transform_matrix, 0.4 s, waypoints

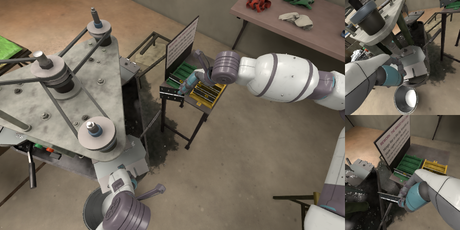R 664 -579 877, 41 50 -76, 18 -87 -47, 0, tips 22 48 152, 30 65 154, 6 65 153. L 630 -135 782, -13 4 -99, -95 29 13, 0, tips 45 -96 117, 40 -136 149, 7 -50 80. Base. Camera 512 -158 1461, 18 -44 -88, -85 -52 8
right matrix: 0.893 0.178 0.414 0.664 -0.058 -0.866 0.498 -0.579 0.446 -0.468 -0.763 0.877; gripper: 0.000; thumb: 0.022 0.048 0.152; index: 0.030 0.065 0.154; middle: 0.006 0.065 0.153
left matrix: -0.291 -0.948 -0.126 0.630 -0.957 0.289 0.039 -0.135 -0.001 0.132 -0.991 0.782; gripper: 0.000; thumb: 0.045 -0.096 0.117; index: 0.040 -0.136 0.149; middle: 0.007 -0.050 0.080
base: 0.000 0.000 0.000

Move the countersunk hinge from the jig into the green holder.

right matrix: 0.816 0.092 0.571 0.678 -0.056 -0.970 0.236 -0.653 0.575 -0.224 -0.787 0.895; thumb: 0.024 0.064 0.146; index: 0.029 0.054 0.149; middle: 0.006 0.060 0.150
left thumb: 0.045 -0.095 0.118; index: 0.040 -0.136 0.150
